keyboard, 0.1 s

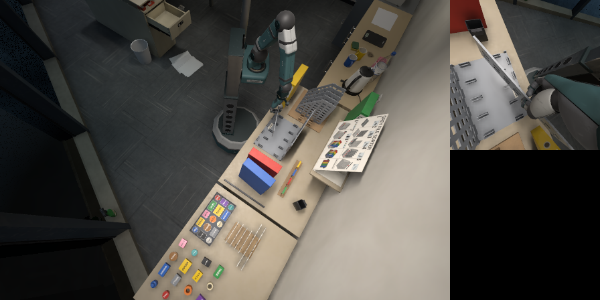R 441 1273 802, 61 78 -13, -77 63 10, 0, tips 20 62 114, 23 75 100, 4 76 106. Base. Camera 2286, 3 93 36, 100 -3 0

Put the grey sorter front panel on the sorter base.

> a8 f20 s5 e4
